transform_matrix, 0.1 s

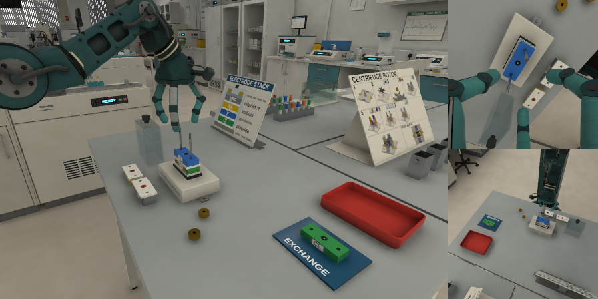R 541 185 187, -1 0 -100, -100 -7 1, 70, tips 0 -44 153, 38 22 152, -37 21 152. Base. Camera 343 -419 385, 44 80 -41, 88 -48 0
matrix: 0.066 -0.998 -0.010 0.541 -0.998 -0.066 0.001 0.185 -0.002 0.010 -1.000 0.187; gripper: 0.070; thumb: 0.000 -0.044 0.153; index: 0.038 0.022 0.152; middle: -0.037 0.021 0.152
base: 0.000 0.000 0.000

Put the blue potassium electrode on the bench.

matrix: 0.065 -0.998 -0.004 0.545 -0.998 -0.065 0.000 0.181 0.000 0.004 -1.000 0.162; thumb: 0.000 -0.044 0.152; index: 0.037 0.021 0.153; middle: -0.038 0.021 0.152
